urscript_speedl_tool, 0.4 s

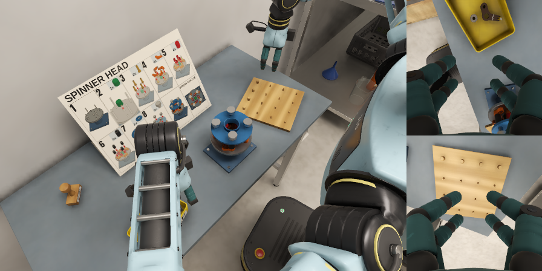R 195 563 673, -1 100 -1, 31 1 95, 31, tips 18 -24 131, 19 24 131, -19 24 131, -19 -24 131. L -90 564 224, 0 100 0, -50 0 86, 46, tips 19 31 131, 19 -31 131, -19 -32 131, -19 31 131. Base. Camera 739, -4 82 56, 100 5 0

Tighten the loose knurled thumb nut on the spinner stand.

speedl(in_tool([0.000, 0.013, 0.001, 0.00, 0.01, 0.02]), a=5) # right
rq_move(183) # right
set_thumb([0.000, 0.000, 0.000]) # right
set_index([0.000, 0.000, 0.000]) # right
set_middle([0.000, 0.000, 0.000]) # right
set_ring([0.000, 0.000, 0.000]) # right
speedl(in_tool([0.000, 0.000, 0.000, 0.00, 0.00, 0.00]), a=5) # left
rq_move(151) # left
set_thumb([0.000, 0.000, 0.000]) # left
set_index([0.000, 0.000, 0.000]) # left
set_middle([0.000, 0.000, 0.000]) # left
set_ring([0.000, 0.000, 0.000]) # left
set_base([0.000, 0.000, 0.000])
